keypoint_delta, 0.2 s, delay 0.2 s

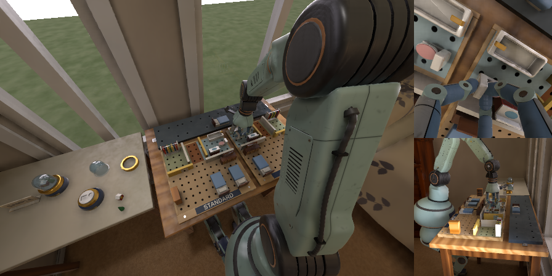R 162 549 443, 0 100 0, 93 0 38, 5, tips 0 -15 146, 6 6 144, -4 7 142. Base. Camera 604, 0 80 60, 100 0 0

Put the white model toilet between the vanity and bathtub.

R496505499483502493527499511t500530480i472480472m527481474 B500500500
